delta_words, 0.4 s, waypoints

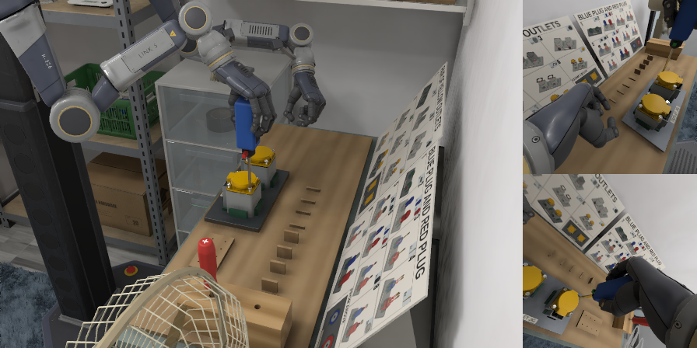R -29 487 914, -4 98 -17, 95 -1 -32, 37, tips 15 20 124, 21 72 125, 4 72 125, -12 72 121, -28 68 109. L 78 600 1130, -39 87 -31, -62 0 79, 6, tips 18 -32 107, 18 -62 108, 6 -44 74, -10 -40 66, -22 -39 59. Base. Camera 743, -1 55 83, 100 1 0

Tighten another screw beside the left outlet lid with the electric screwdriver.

R left 1 down 7 tipaway 0 close 15t499521495i500489498m500494498r501497500l500500500 L right 0 close 1t500500500i500500500m500500500r500500500l500500500 B500500500
